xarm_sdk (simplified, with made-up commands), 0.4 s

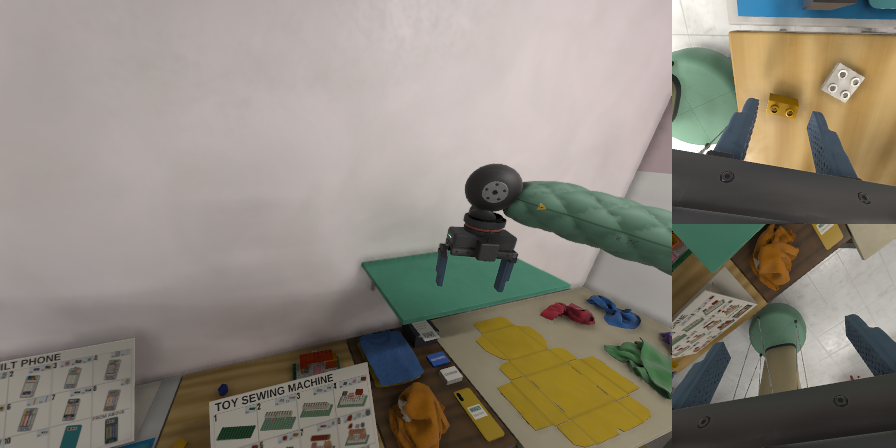R 610 -197 581, 0 0 -100, 0 -100 0, 110. L 281 474 47, 0 0 -100, 98 22 0, 48. Base. Camera 152 19 874, 92 16 -35, 17 -99 0
right.set_servo_cartesian([610.5, -197.3, 581.1, 179.9, 0.1, 0.0])
right.set_gripper_position(850)
left.set_servo_cartesian([281.5, 473.7, 47.4, 179.9, 0.0, 102.6])
left.set_gripper_position(368)
base.move(0.0, 0.0, 0.0)

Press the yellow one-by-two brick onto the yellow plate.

right.set_servo_cartesian([610.0, -197.5, 581.3, 179.9, 0.1, 0.0])
left.set_servo_cartesian([280.5, 473.7, 27.2, 180.0, 0.1, 102.1])
